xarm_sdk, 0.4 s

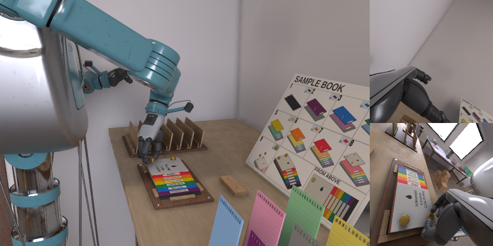R 315 -30 27, 0 0 -100, -65 -76 0, 9, tips 17 29 107, 18 64 108, 6 44 74. L 347 293 241, 54 -84 -6, -80 -49 -34, 96, tips 15 12 123, 21 -106 124, 4 -106 125. Base. Camera 151 -943 384, 27 93 -25, 96 -28 -1
right.set_servo_cartesian([315.0, -29.6, 27.5, 179.9, 0.1, -40.9])
right.set_gripper_position(83)
right.move_thumb(17.3, 29.5, 106.8)
right.move_index(18.0, 64.2, 107.6)
right.move_middle(6.1, 43.6, 73.9)
left.set_servo_cartesian([346.8, 292.8, 240.7, -100.1, -69.9, -137.7])
left.set_gripper_position(850)
left.move_thumb(15.1, 11.9, 123.1)
left.move_index(21.2, -105.6, 124.3)
left.move_middle(4.1, -106.2, 125.3)
base.move(0.0, 0.0, 0.0)

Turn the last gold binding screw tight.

right.set_servo_cartesian([315.1, -29.6, 27.7, 179.9, 0.1, -45.8])
right.set_gripper_position(52)
right.move_thumb(17.6, 29.9, 106.9)
right.move_index(18.0, 60.3, 107.3)
right.move_middle(6.0, 43.7, 74.1)
base.move(-0.2, -0.1, 0.0)
